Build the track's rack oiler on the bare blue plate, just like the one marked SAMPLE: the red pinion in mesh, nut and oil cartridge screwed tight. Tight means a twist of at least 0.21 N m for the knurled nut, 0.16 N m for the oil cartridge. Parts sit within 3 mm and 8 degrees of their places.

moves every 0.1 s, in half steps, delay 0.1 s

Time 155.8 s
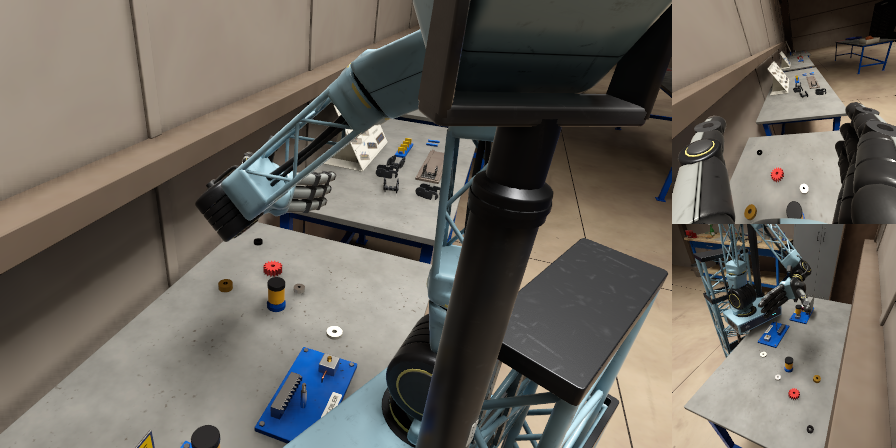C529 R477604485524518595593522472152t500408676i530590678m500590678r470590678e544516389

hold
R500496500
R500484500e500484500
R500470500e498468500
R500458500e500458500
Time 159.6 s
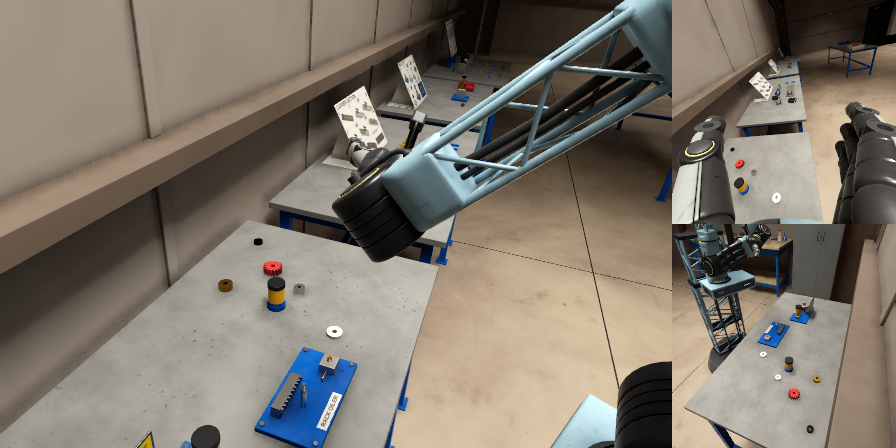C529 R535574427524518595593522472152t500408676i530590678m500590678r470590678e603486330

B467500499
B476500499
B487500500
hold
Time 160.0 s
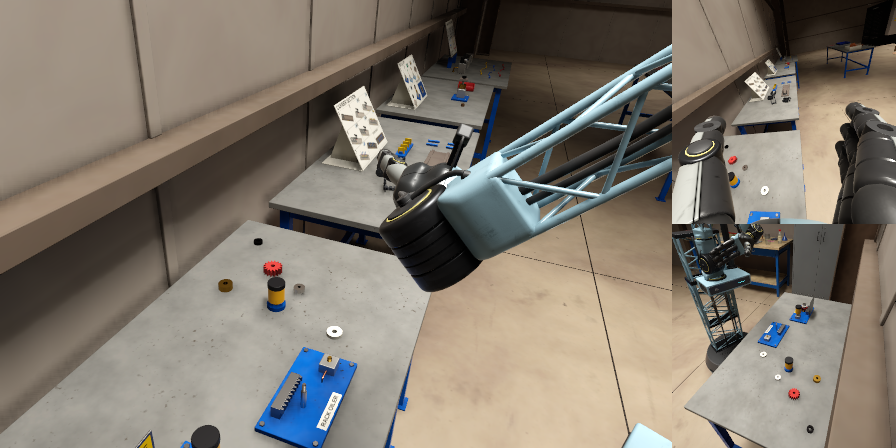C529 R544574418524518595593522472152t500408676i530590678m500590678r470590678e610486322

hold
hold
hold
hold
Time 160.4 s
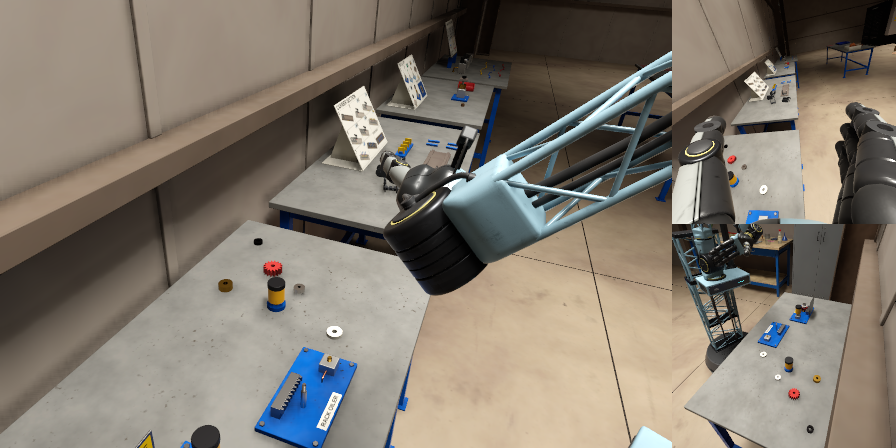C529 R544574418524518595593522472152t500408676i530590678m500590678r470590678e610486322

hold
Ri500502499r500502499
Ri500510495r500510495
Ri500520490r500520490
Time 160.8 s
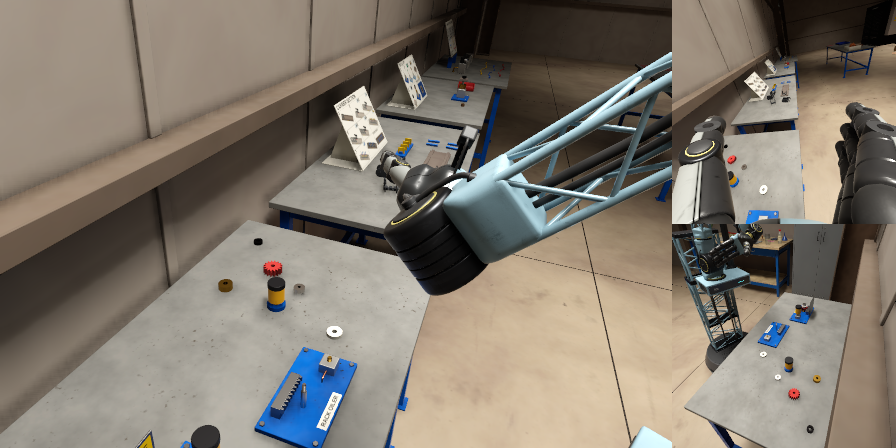C529 R544574418524518595593522472152t500408676i530591678m500590678r470591678e610486322

Ri500523487r500523487
Ri500524484r500524484
hold
Ri500509492r500509492
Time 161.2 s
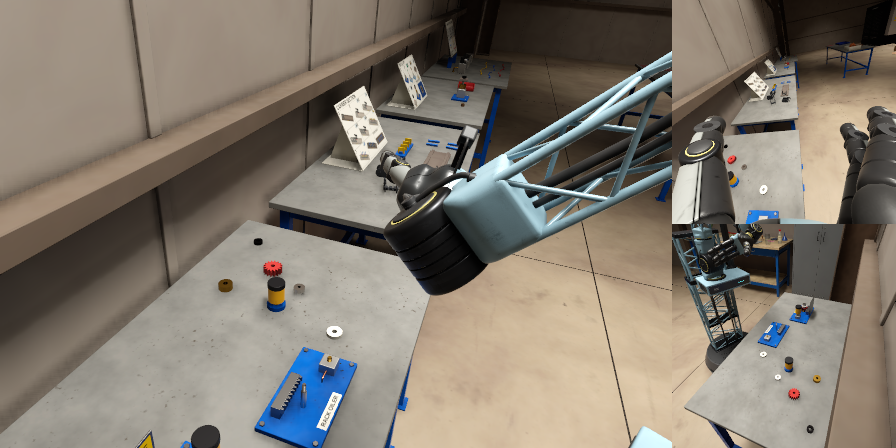C529 R544574418524518595593522472152t500407676i530619662m500590678r470619662e610486322

hold
hold
R485514513503502522500t500503500m500497500
R469530525504506548500t500507500m500494500
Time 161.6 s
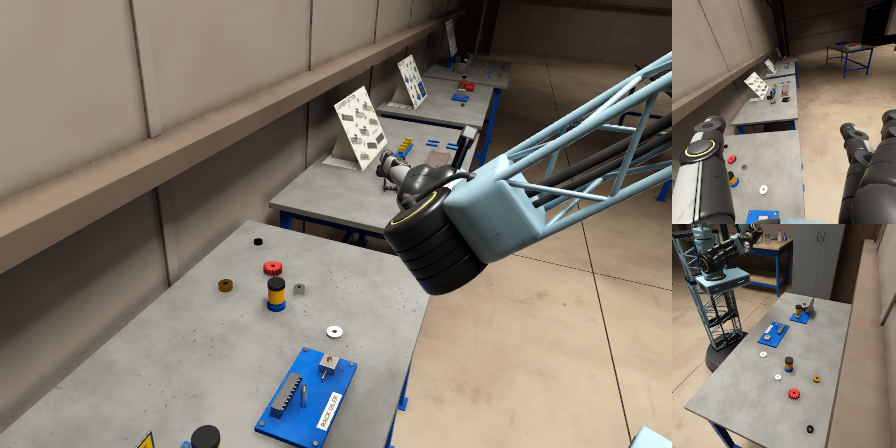C529 R544574418524518595593524472152t500407676i530624657m500590678r470624657e609486323

R454542536505510564500t500509500m500491500
R452546540505512572500t500510500m500490500
R450548540505512576500t500510499m500490499
R448548540505514576500t500508499m500490499
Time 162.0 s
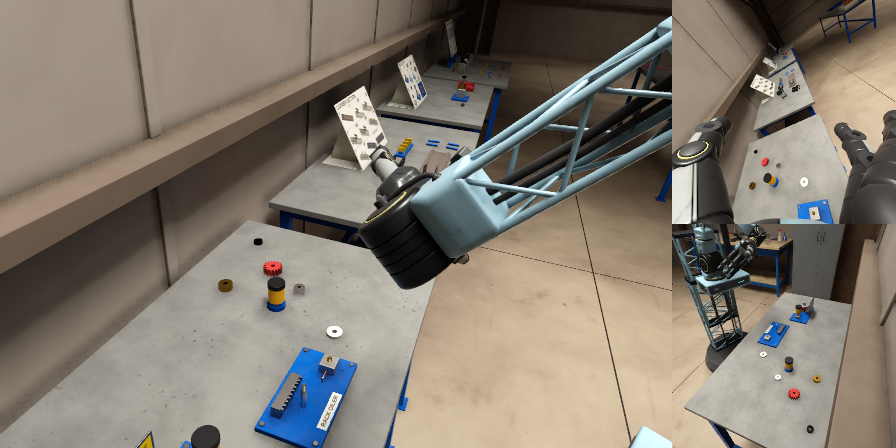C529 R534583426521526594567566467136t500419676i530624657m500578679r470624657e597488331

R448548542503516576500t500507500m500490500
R448548542501516576500t500506500m500490500
R450548542501518576500t500507500m500489500
R448548542501520576500t500507500m500489500
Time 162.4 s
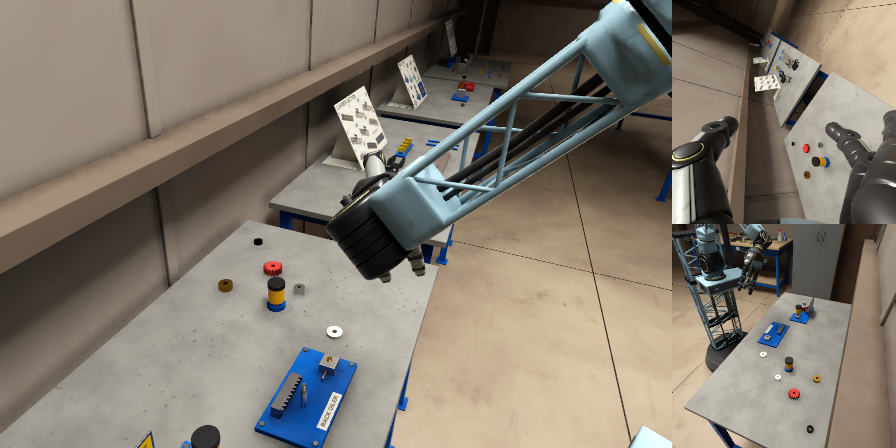C529 R523594435517534592515592463115t500427676i530624657m500565678r470624657e586491339

R448550542501520574500t500508500m500489500
R448550542499522574500t500508499m500489500
R448550542497524576500t500509500m500488500
R446550542497526578500t500509500m500488500
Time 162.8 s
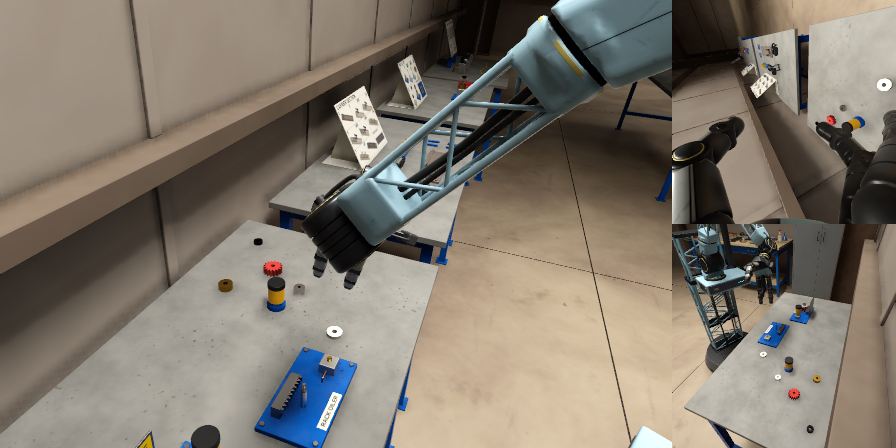C529 R511605444512542590457584467093t500436676i530624657m500552678r470624657e576495347

R446550542497528578500t500509500m500488500
R448550542495528576500t500509500m500489500
R448552544493530576500t500509500m500495500
R446552544493532576500t500509500m500495500
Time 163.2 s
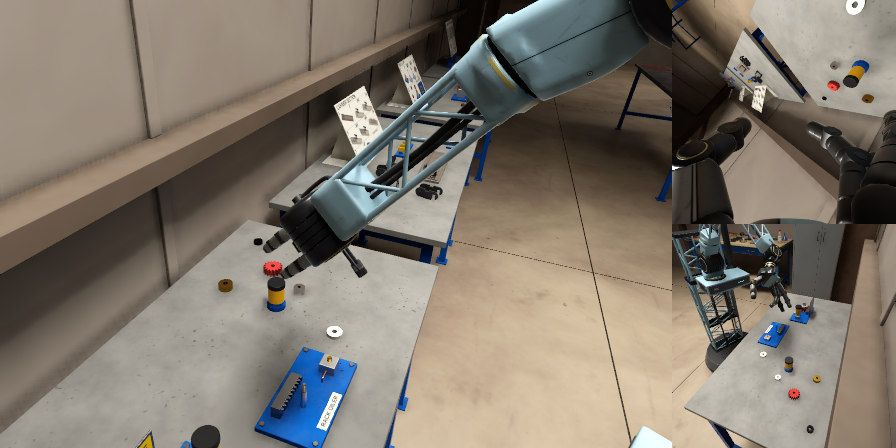C529 R500616453506550587413544480069t500446676i530624657m500538678r470624657e567501356

R444552544491534576500t500510500m500496500
R446552544489534576500t500511500
R446552546489536576500t500512500
R444554546487538575500t500506499i500499502m500489498r500499502
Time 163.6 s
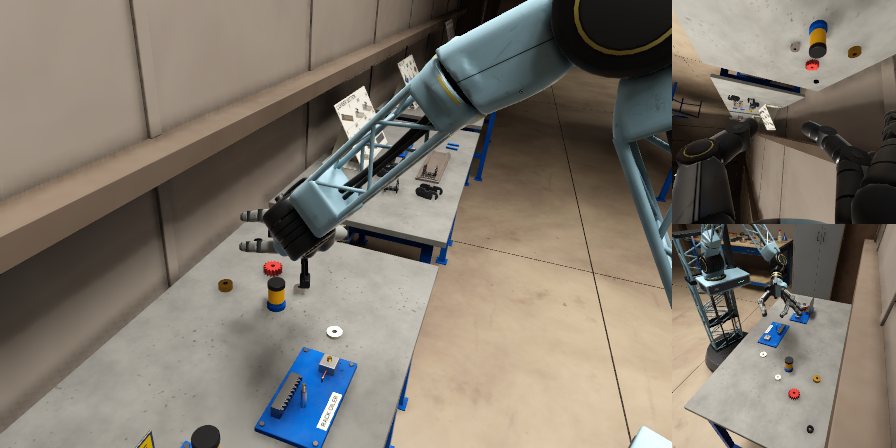C529 R488628462499557582401489507054t500457676i530624657m500534678r470624657e559508366

R442556546487540573500t500501500i500501500m500499500r500501500e474542555
R444554546485542575500t500502500m500502500
R444556548483544575500t500504499i500499501m500498499r500499501
R442556546481546575500t500504500i500499501m500503500r500499501
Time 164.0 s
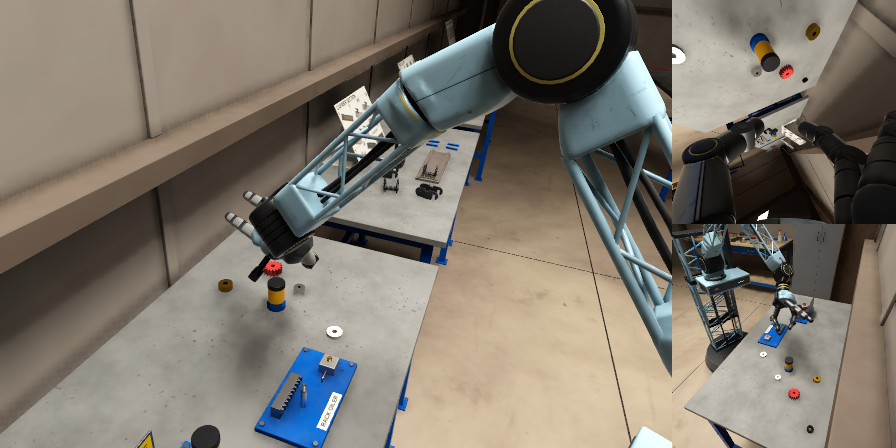C529 R475640472492563577429443540047t500461676i530625656m500532678r470625656e552518378

R442558546479548573500t500502500m500502501
R442558548477550573500
R440560549477552575500
R440560549475554575500e479564557
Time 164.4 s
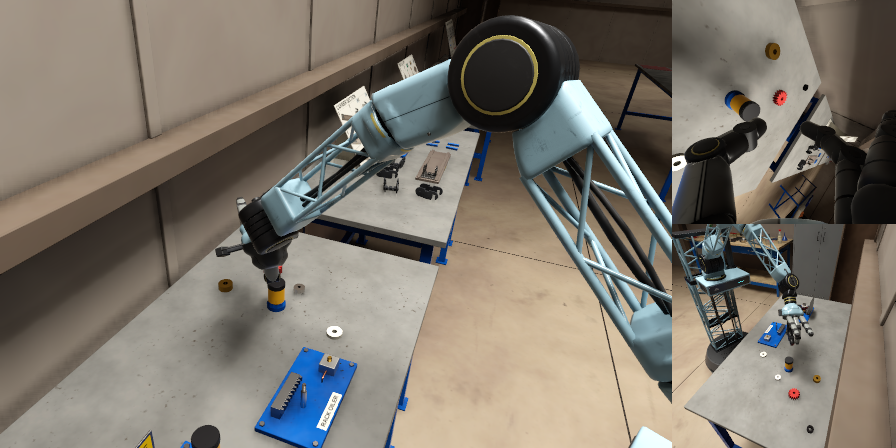C529 R462653482485569571487428568046t500464676i530624657m500533678r470624657e546531389

R440560549473554573500e483568557
R442560550471554571500e484572555
R440562547471554569500e482576551
R444560546469554565500
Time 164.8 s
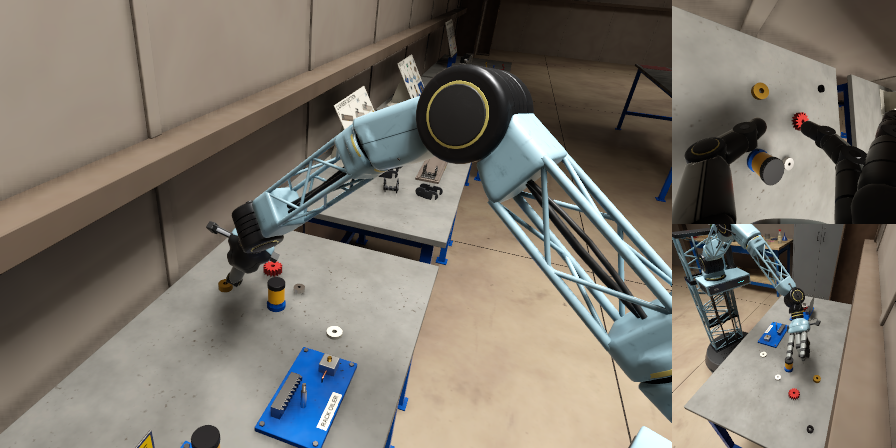C529 R448669494475574563558459570046t500464676i530624657m500533678r470624657e542547401

R450556540469550559500
R463544530476540547500
R475532519483530533500
R485516511491516520500
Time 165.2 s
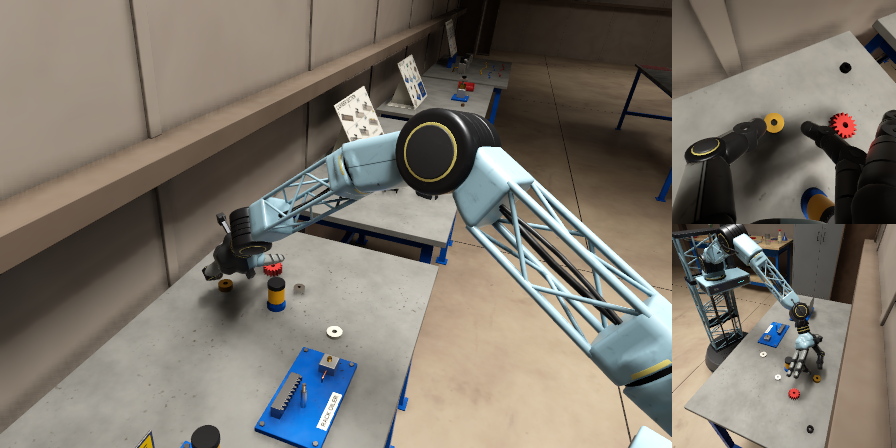C529 R439679500469576557586497551046t500464676i530624657m500533678r470624657e540560408

R494506506
hold
R500500500
hold
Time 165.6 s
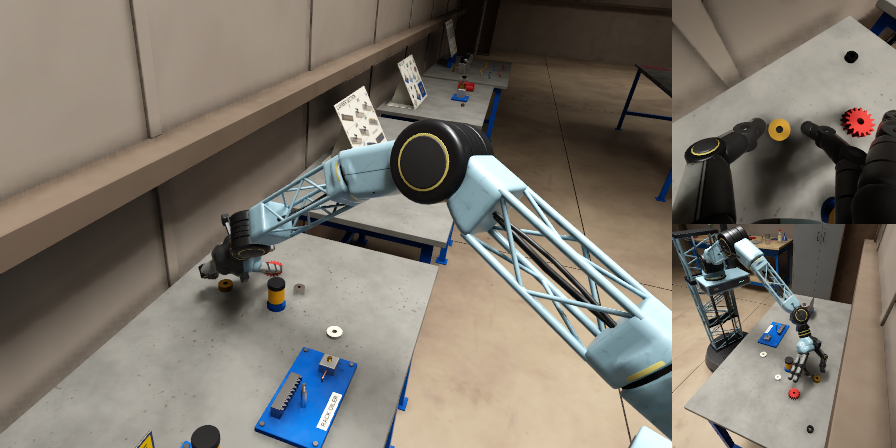C529 R438680501468575557587500549046t500464676i530624657m500533678r470624657e539561408

hold
hold
hold
hold
R496514500
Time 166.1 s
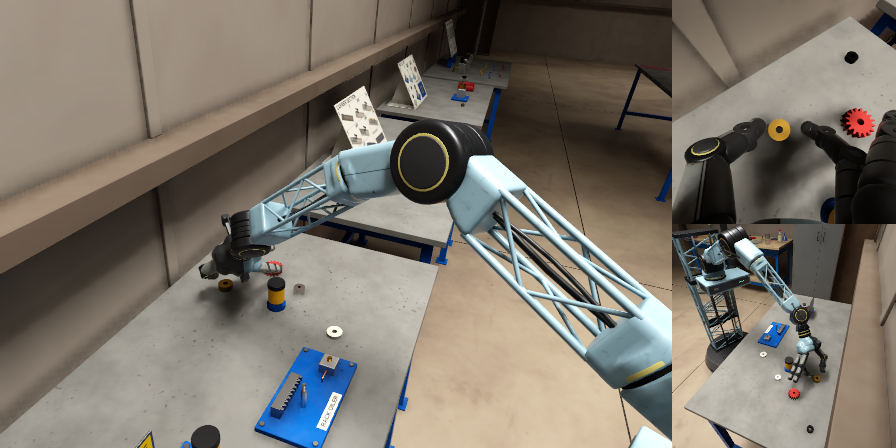C529 R438680501468575557587500549046t500464676i530624657m500533678r470624657e539561408

R492528500
R492534500
R496528502
R500522500
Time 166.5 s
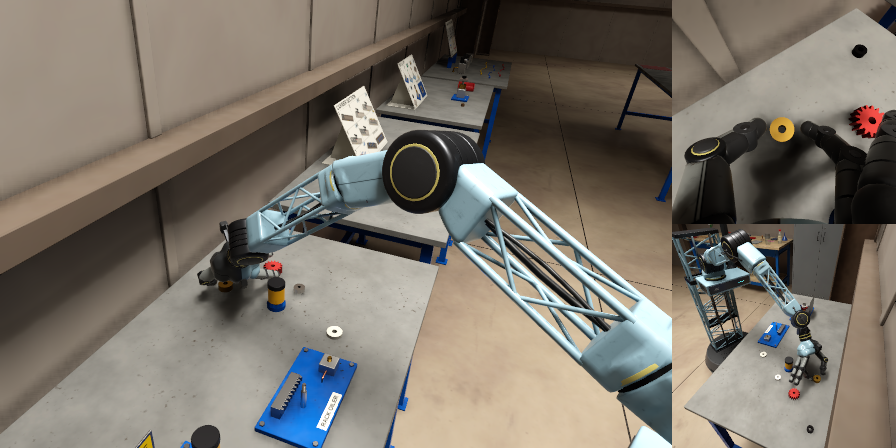C529 R437686501468575557587500549046t500464676i530624657m500533678r470624657e536566409

R500520498e500514506
Re504508506
hold
R500498500
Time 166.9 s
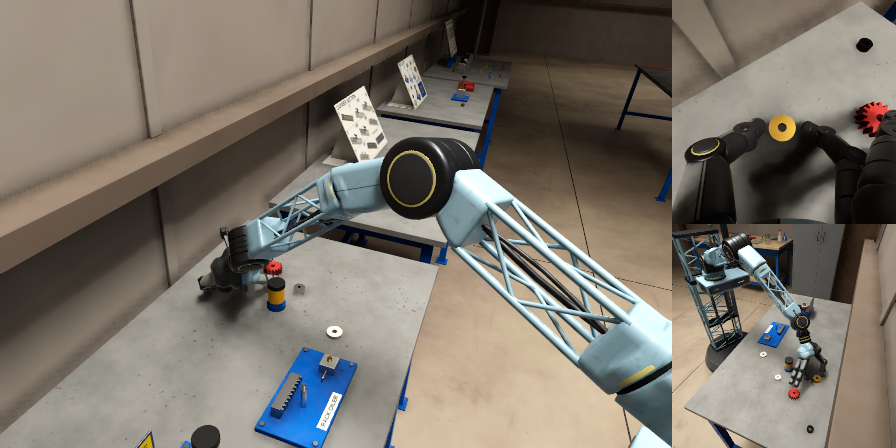C529 R437689501468575557587500549046t500464676i530624657m500533678r470624657e536568409

hold
hold
R500500500
R500502500
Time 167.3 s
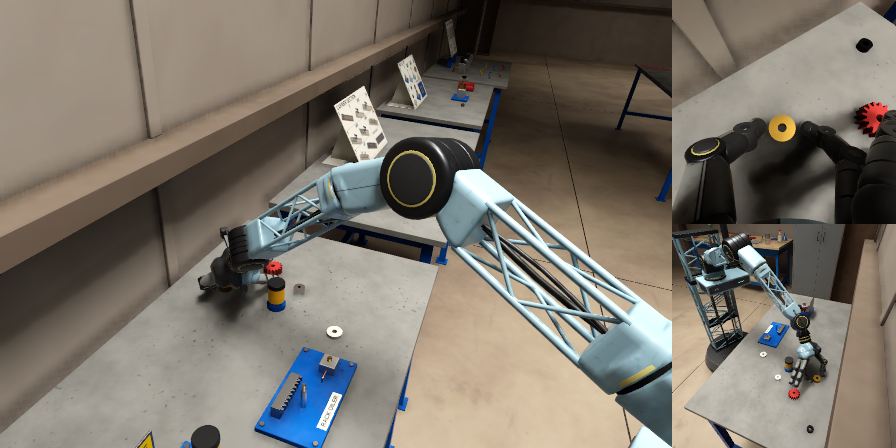C529 R437689501468575557587500549046t500464676i530624657m500533678r470624657e536568409

R500506500
hold
R500504498
R500504500
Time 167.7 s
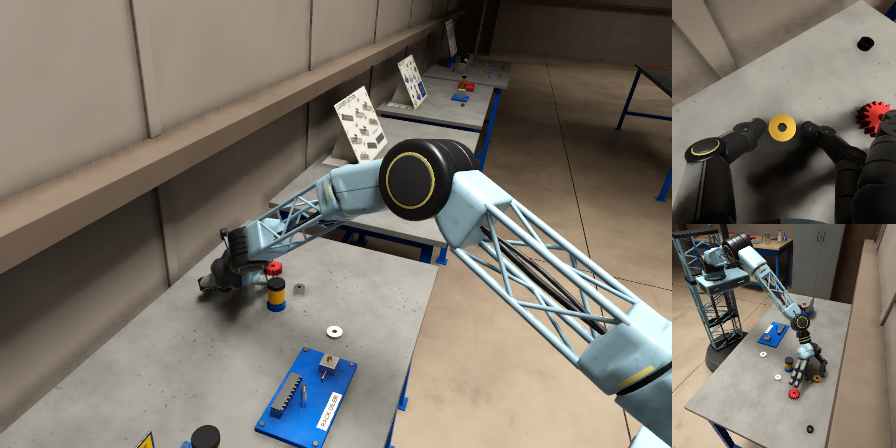C529 R437690501468575557587500549046t500464676i530624657m500533678r470624657e536568409

R500504500
R500500500
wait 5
Rt500502500m500497500
Rt500505500m500494500
hold
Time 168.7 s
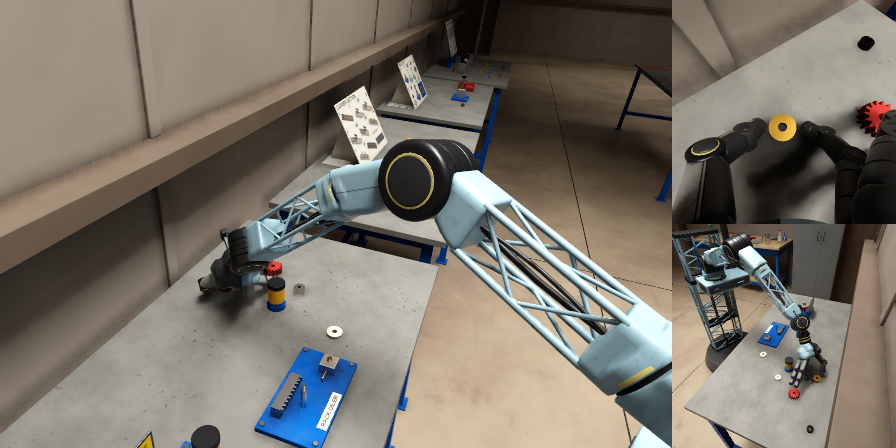C529 R437690501468575557587500549044t500465676i530624657m500532678r470624657e536568409

Rt500505500m500494500
Rt500505500m500494500
Rt500499500m500494500
Rt500503499m500494498
Rt500509497i500496503m500486494r500496503
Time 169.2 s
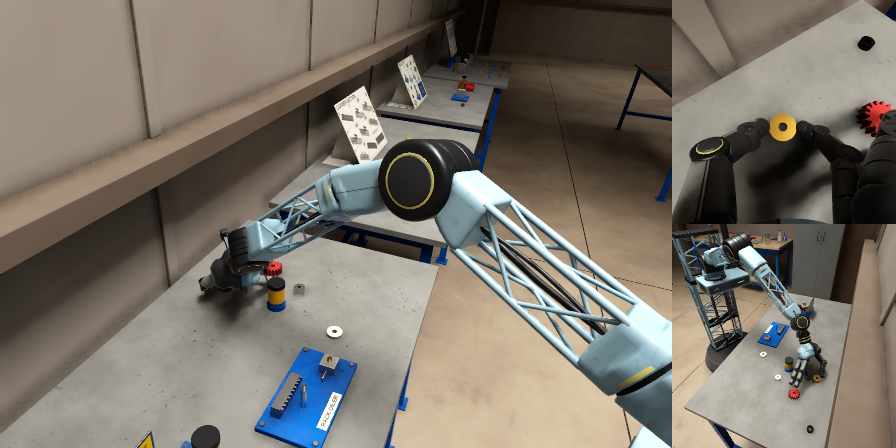C529 R437690501468575557587500549035t500468676i530624657m500526679r470624657e536568409

Rt500516495i500492506m500478491r500492506
Rt500512497i500492506m500486495r500492506
Ri500492506m500486495r500492506
Rt500514496i500492506m500483494r500492506
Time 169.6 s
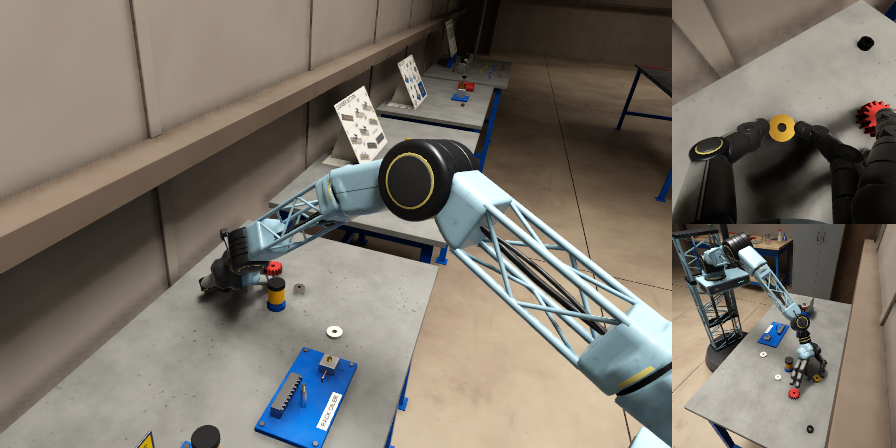C529 R437690501468575557587499549032t500469676i530617663m500524677r470620661e536569409

R500498500t500515496i500492505m500480493
R500484500t500516495i500492505m500479492r500492506
R500466498498498502500t500515495i500492505r500492506
R504442496498494500500i500492505r500492505
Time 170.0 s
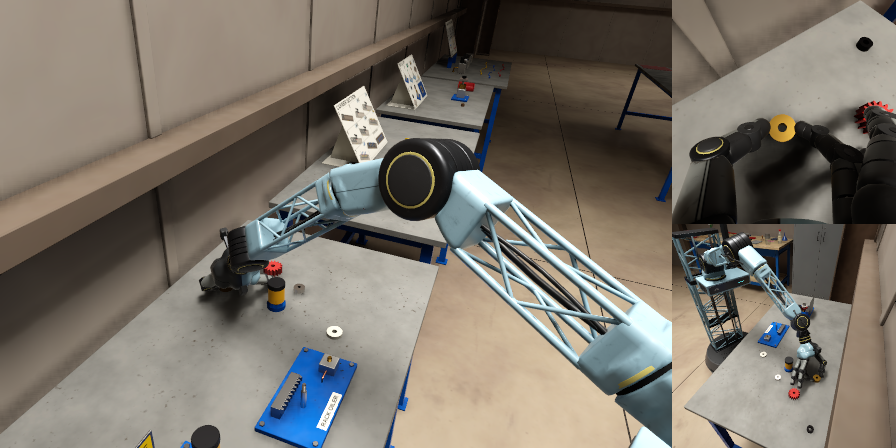C529 R437688501468576557587499549031t500469675i530607670m500524677r470613666e537566409

R510422490498492500500t500514496i500492504m500481494r500492505
R521408473498490500500t500515495i500493503m500479492r500492505e552422496
R532408455498488500500i500495502r500492505e559408487
R543418440498488500500i500497502r500492504e557404474
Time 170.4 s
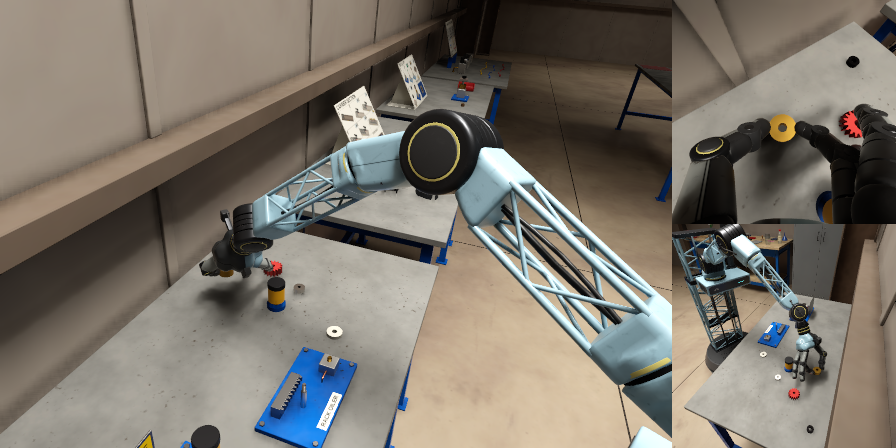C529 R440671497465576554584500555031t500470675i530597675m500524677r470604672e547550407

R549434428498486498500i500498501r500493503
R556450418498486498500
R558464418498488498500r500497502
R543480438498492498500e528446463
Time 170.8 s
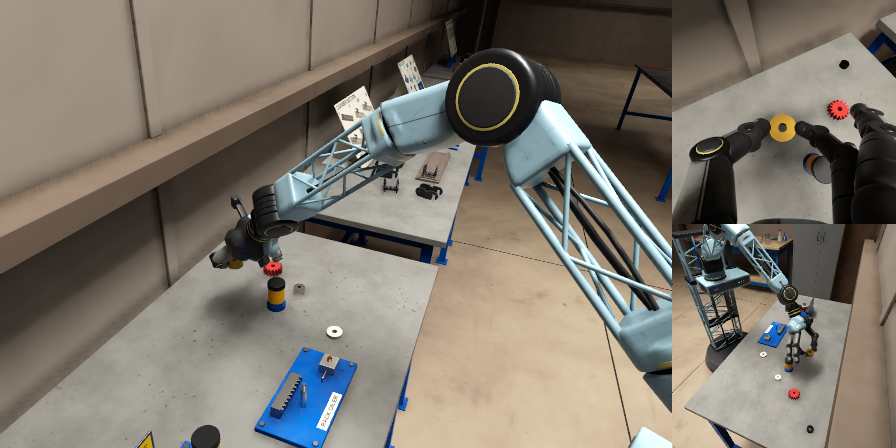C529 R451658481460576550578500563031t500470675i530595676m500524677r470596675e555530396

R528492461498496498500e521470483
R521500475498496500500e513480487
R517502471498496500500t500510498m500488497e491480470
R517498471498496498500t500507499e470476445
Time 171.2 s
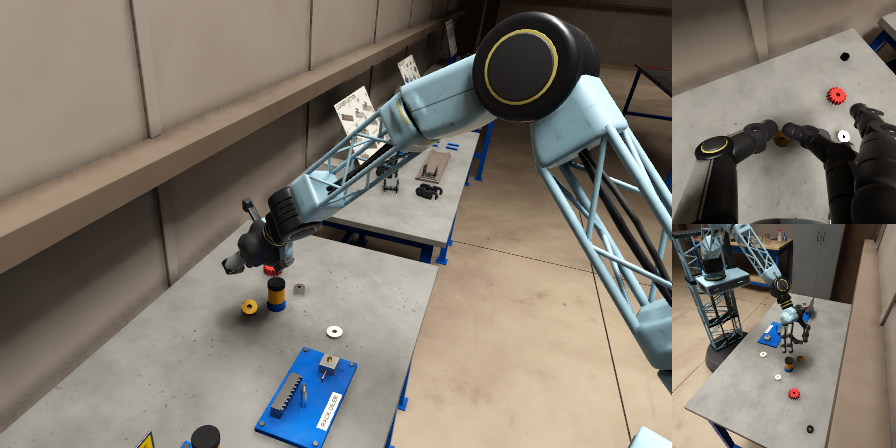C529 R457656473458577548575500566000t500483671i530595676m500505670r470595677e556524390

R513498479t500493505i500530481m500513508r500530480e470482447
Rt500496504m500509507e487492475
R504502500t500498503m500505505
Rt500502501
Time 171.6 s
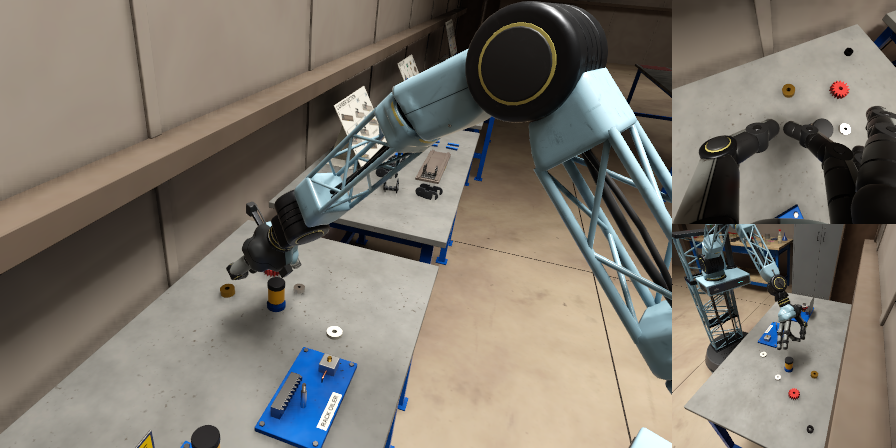C529 R459655469458577547574500567009t500480675i530621661m500513677r470621660e552522383

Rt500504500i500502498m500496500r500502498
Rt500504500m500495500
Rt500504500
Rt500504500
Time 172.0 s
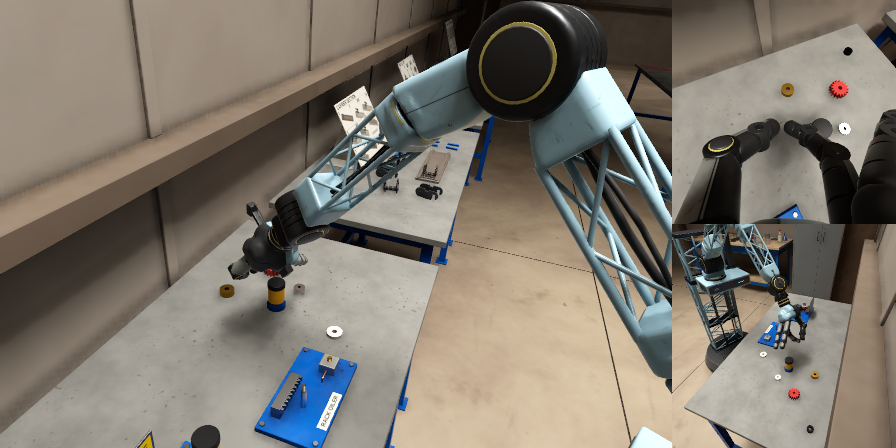C529 R460656469458577547574500567001t500484675i530623659m500508678r470624657e552522383

R496502506t500499500i500503497m500507500
R485510519498500500500t500494500m500511500
R474520535496500498500t500490500m500514500
R468528549496500498500t500489500i500504496m500513500
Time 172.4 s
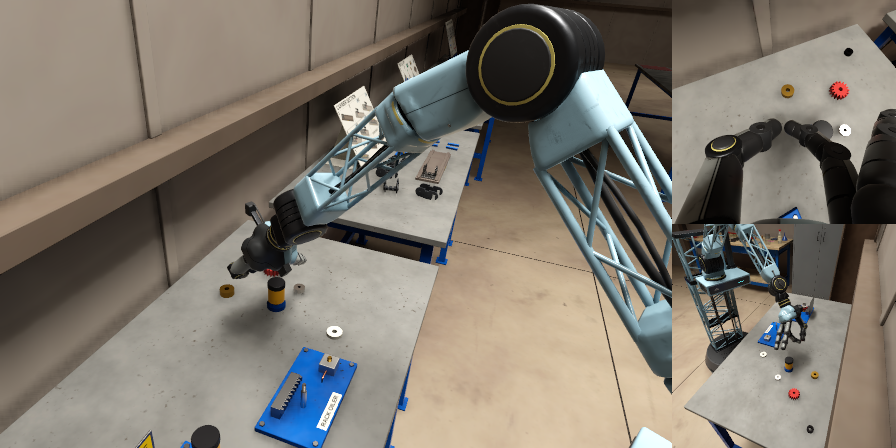C529 R457657472458578547574500567009t500482675i530622660m500515678r470625657e555526391

R462534554496500498500t500488500m500512500
R457540558494500498500t500488500m500512500e508582586
R457546562494498498500t500490500m500509500e504590582
R459550560496498498500e495594570
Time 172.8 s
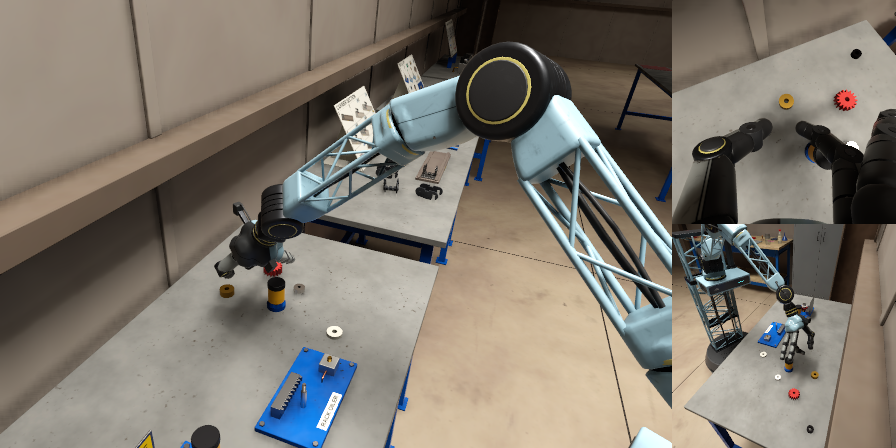C529 R449665484461581543575500567038t500469676i530622659m500530678r470625657e557543410

R460552550496500498500
R466552543496500498500
R479548531
R487538517498500500500
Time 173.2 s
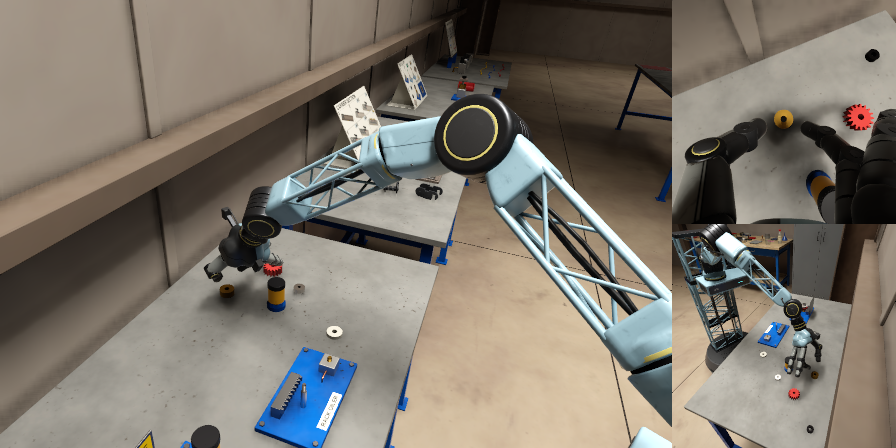C529 R441676494463584540574501567046t500464676i530622659m500533678r470625657e554561419

R494526508
R498516504
R498506500
hold
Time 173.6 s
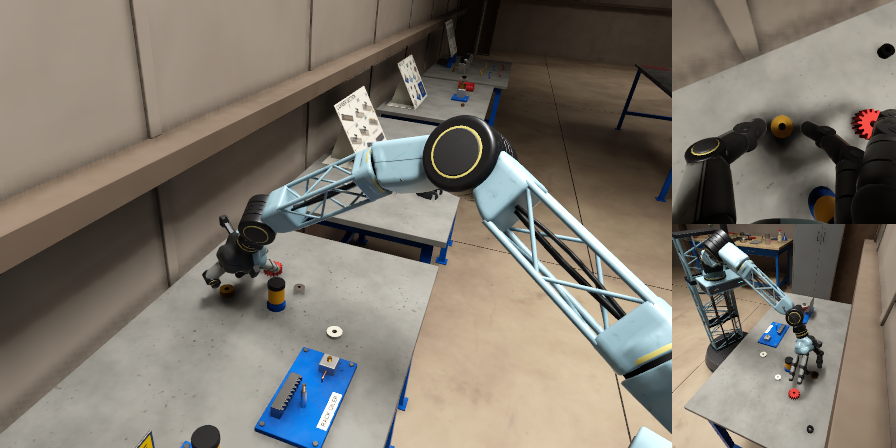C529 R440681496463584539574501567046t500464676i530622659m500533678r470625657e553565420

hold
hold
R500500500
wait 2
R498514500
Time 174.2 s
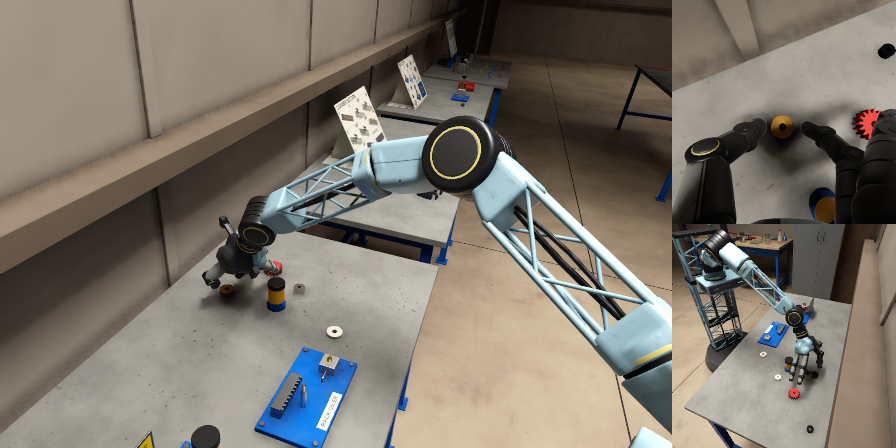C529 R440682496463584540574501567046t500464676i530622659m500533678r470625657e552565420

R498526500
R496534502
R498528502
R500522500
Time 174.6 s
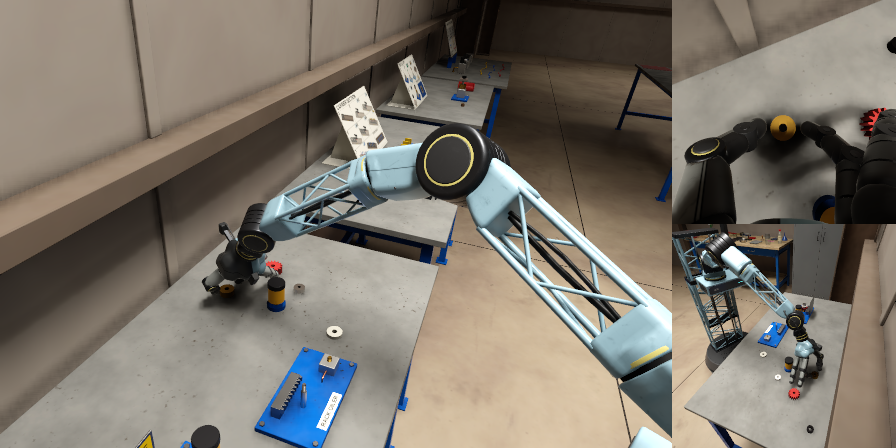C529 R439688496463584539574501567046t500464676i530622659m500533678r470625657e550569421

R502518500e500512506
hold
R502504500
hold
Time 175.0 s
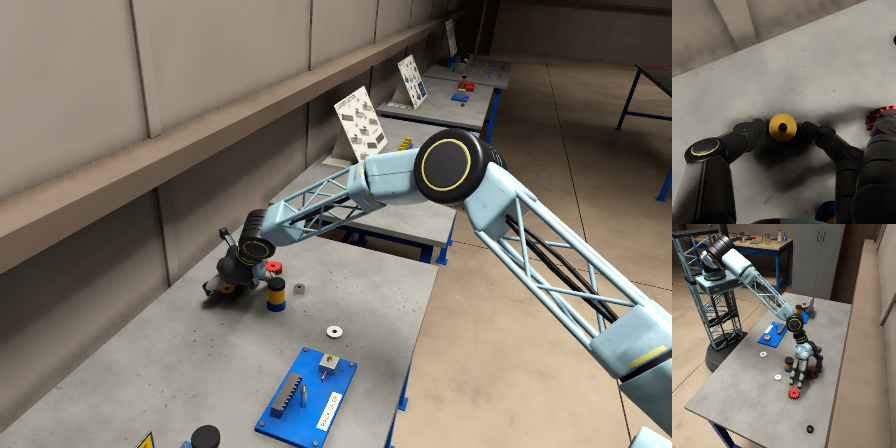C529 R439690496463584540574501567046t500464676i530622659m500533678r470625657e550570421

hold
Rt500501500i500503497m500499500
Rt500504500m500496500
hold
Rt500504500i500503497m500496500
Rt500504500m500496500
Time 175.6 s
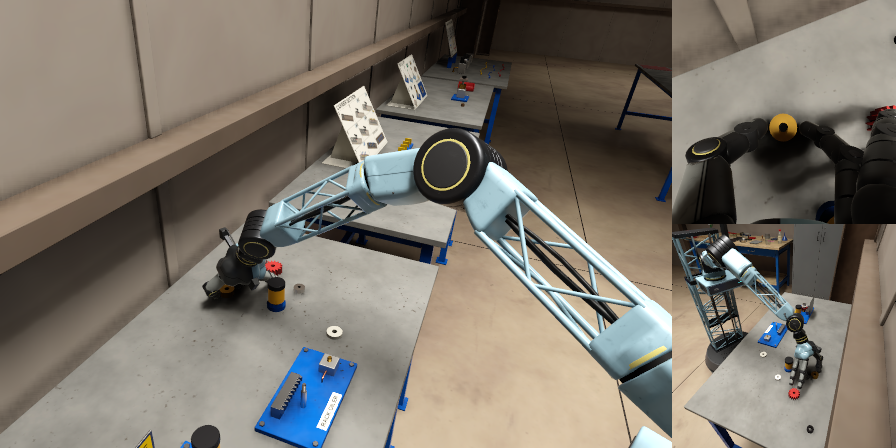C529 R439690496462584540574502567040t500466675i530621660m500530678r470625657e550570421

Rt500504500m500496500
Rt500504500m500496500
Rt500504500m500501500
Rt500502499m500496499r500499501
Rt500508498i500501499m500487496r500494505
Rt500513496i500497503m500478493r500493506
Rt500515495i500493505m500478492r500492506
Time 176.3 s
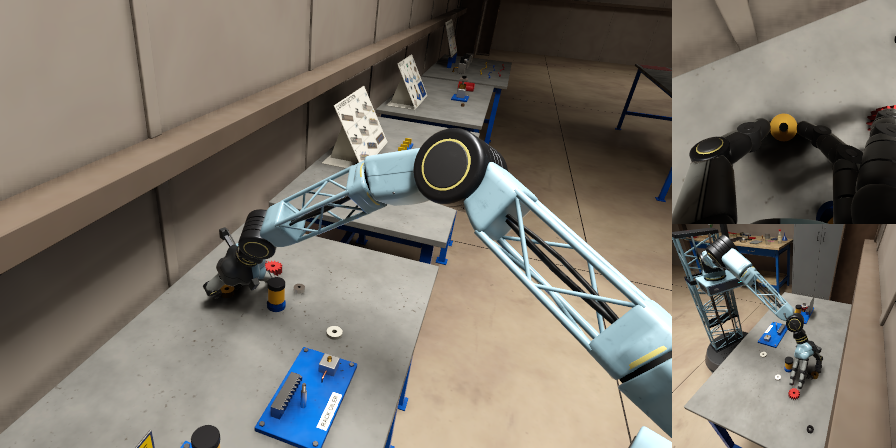C529 R439690496462584539574502567033t500470675i530620661m500526677r470621660e550570421

Rt500516495i500492506m500479492r500492506
R500502500i500492506r500492506
R498500500i500492505r500492506
R498488500i500494504r500492506
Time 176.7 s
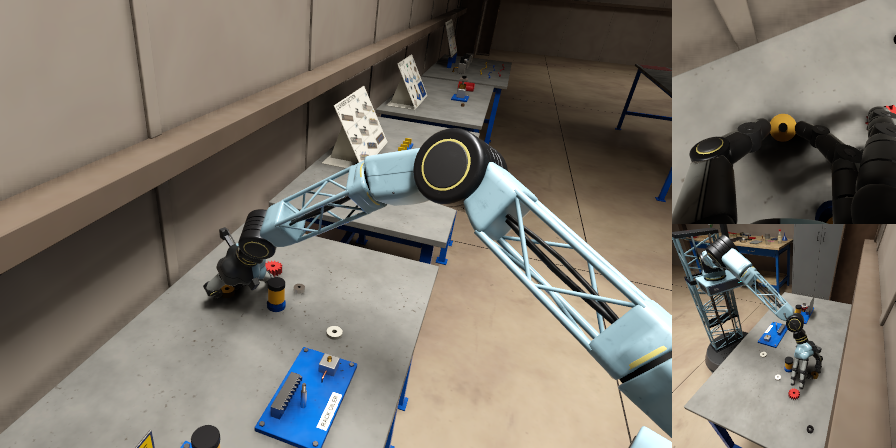C529 R439690496463584540574501567031t500470675i530611668m500525677r470617663e550570421

R500472500500498500500
R502446496500496502500i500496502r500492505
R508428490498496502500t500510497m500485495r500492505
R517412477498494500500t500509498m500488497r500492505e540438494
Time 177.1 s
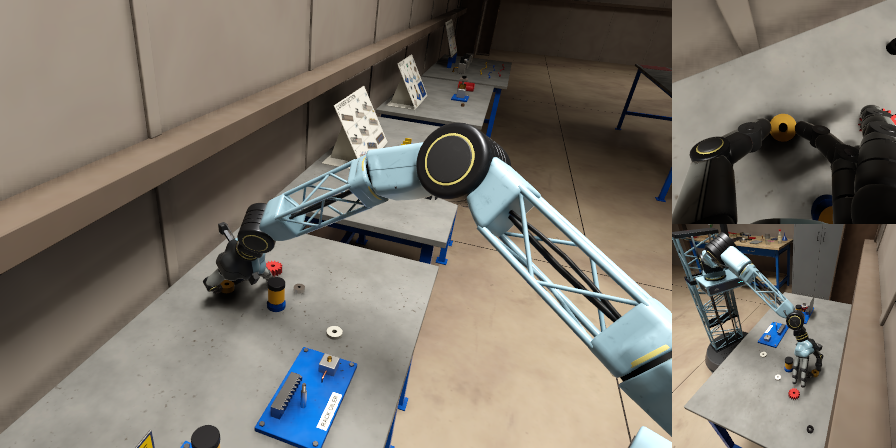C529 R439682495462584539573501568031t500470675i530604672m500525677r470608670e554563420

R528408461500494500500t500510497i500496502m500485495r500492505e549422486
R538416446500492500500t500512497i500496502m500482494
R547428432498492498500t500513496i500496502m500479492r500497501
R551446422498492498500t500515496i500497501m500477492
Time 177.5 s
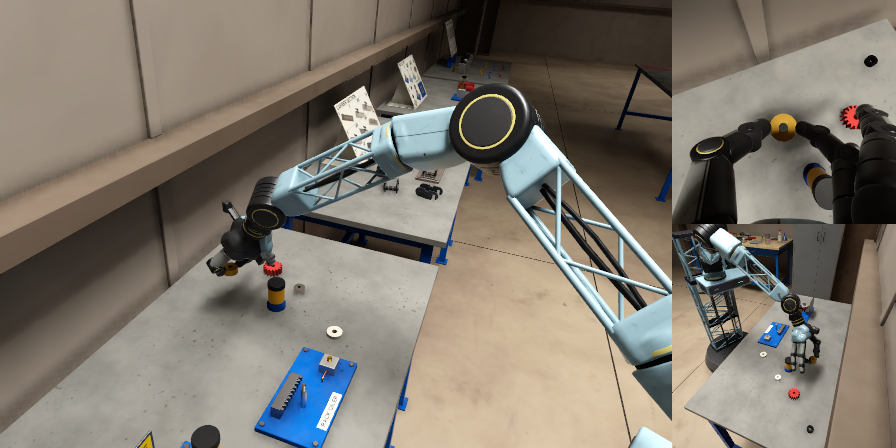C529 R447663484460584537569501572031t500471675i530599675m500525678r470599675e564545415

R558458416498492500500i500497501e546416458
R562472413498492500500i500497501r500497501e544424456
R562480413498492498500r500496501e538428450
R562488411498494498500e528434445
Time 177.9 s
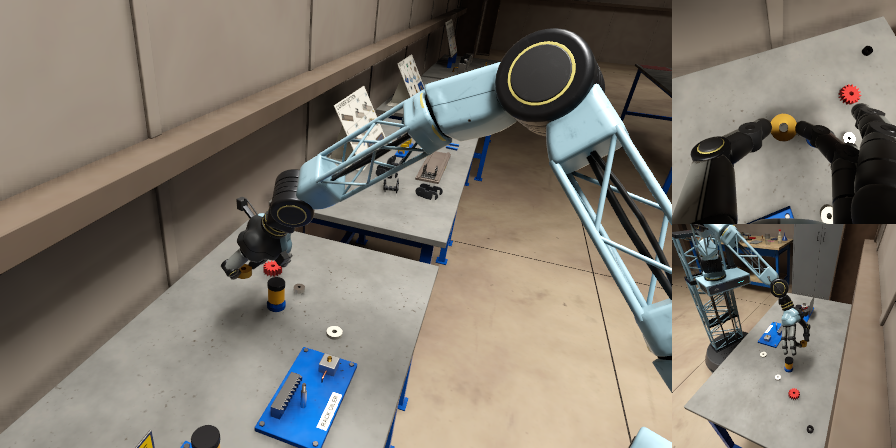C529 R459656468458584535565501576031t500471675i530596676m500526678r470597675e572527403

R562494409498494498500e523436441
R562502409498492498500e513440434
R558506412498492500500e503448430
R543506438e502466448
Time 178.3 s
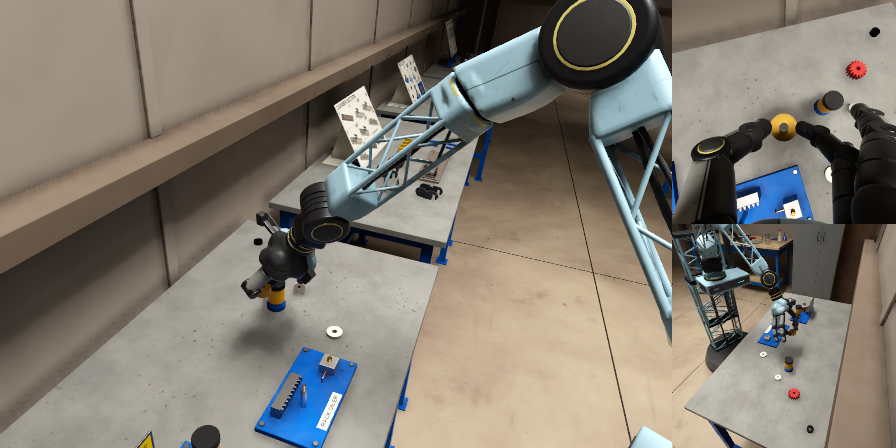C529 R472655449456584533562501579031t500471675i530595676m500526678r470594676e574513388

R528504463498498498500e503482474
R517508477500498498500e499490484
R515508479500498498500e491490478
R515504475e485488469
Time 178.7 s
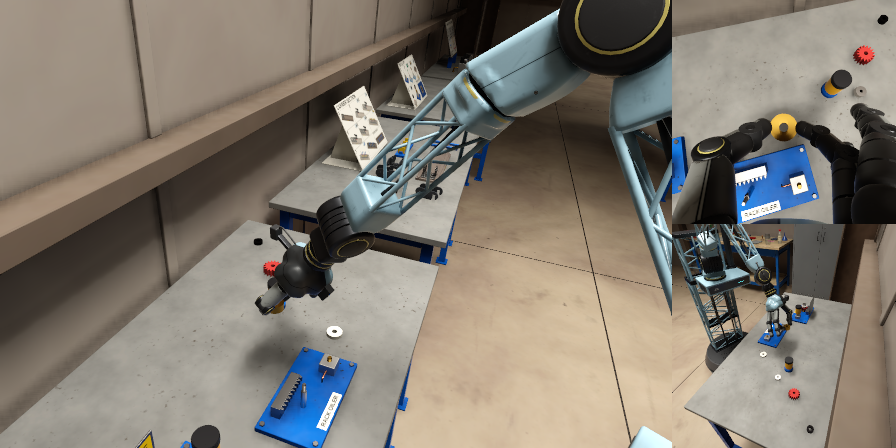C529 R478656441456584532560501580031t500471675i530595676m500526678r470594676e573509381

R515502477500498500500e480486461
R517506477498498500500e472488455
R515506477498498498500e466490446
R517506473500498498500e464490442
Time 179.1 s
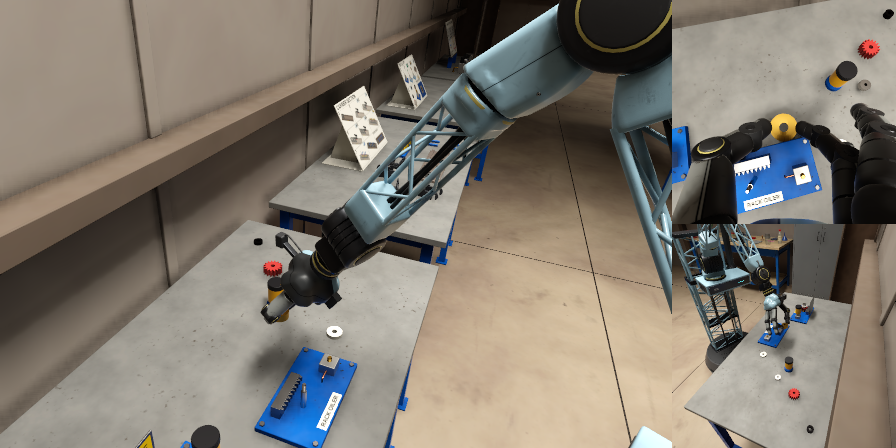C529 R481657436456584530559502581031t500471675i530595676m500526678r470594676e567507371

R521506469e470492445
R525506467502498500500e478490451
R523506467502496500500
R523506469
